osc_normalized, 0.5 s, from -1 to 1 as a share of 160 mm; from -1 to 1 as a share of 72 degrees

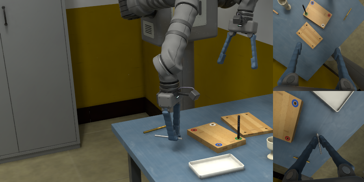R 591 -364 56, 4 4 -100, 60 -80 -1, 5. L 473 -19 221, 12 -25 -96, -90 -44 1, 124. Camera 1774 -1021 694, -86 38 -33, 42 90 -6

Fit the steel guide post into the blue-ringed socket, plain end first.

[0.081, 0.142, 0.252, 0.272, -0.204, 0.078, 1.00, 0.000, 0.000, 0.000, 0.000, 0.000, 0.000, -1.00]
